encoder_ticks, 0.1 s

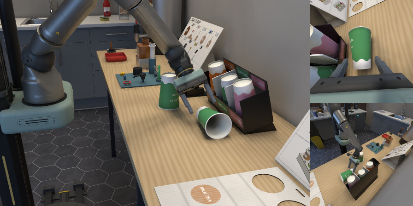R joints 37 41 33 108 -93 53 -25, 586 -239 71, 27 -63 -73, -94 -1 -34, 78. Torso joints 521. Camera 180 -1163 502, 23 89 -39, 97 -25 0
2467,2517,2423,3277,994,2647,1764,78,521

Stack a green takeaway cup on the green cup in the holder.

2470,2558,2413,3255,958,2642,1778,78,522
